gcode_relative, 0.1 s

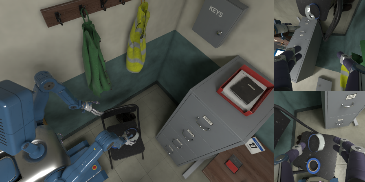R 645 -147 771, 61 5 -79, -6 -99 -11, 74, tips 0 -46 145, 12 45 147, -12 45 147. L 529 165 995, 70 -32 -64, 27 95 -19, 96, tips 0 57 145, 12 -56 147, -12 -56 147. Camera 337 -411 2255, 38 36 -85, 79 -60 9

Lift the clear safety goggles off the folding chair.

T1 G91 G1 X0.0 Y0.0 Z0.0 A0.0 B0.0 C0.0 S74.4
T2 G91 G1 X0.3 Y-6.2 Z5.4 A0.8 B-1.5 C-3.8 S96.2
